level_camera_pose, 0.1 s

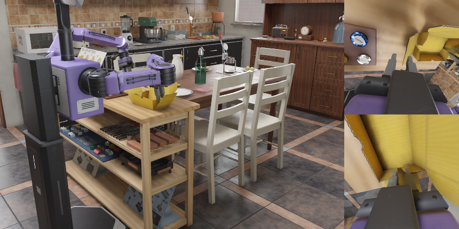R -70 502 1825, 12 99 11, 73 -16 66, 22. L -276 431 2041, 19 96 -20, 65 -28 -71, 29. Base. Camera 571, 0 32 95, 100 1 0
R483626706512599511573484566022 L431608760519596480565472429029 B500500500

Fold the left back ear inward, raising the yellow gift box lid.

R482627706512599511573484566023 L427618765529590468561457434029
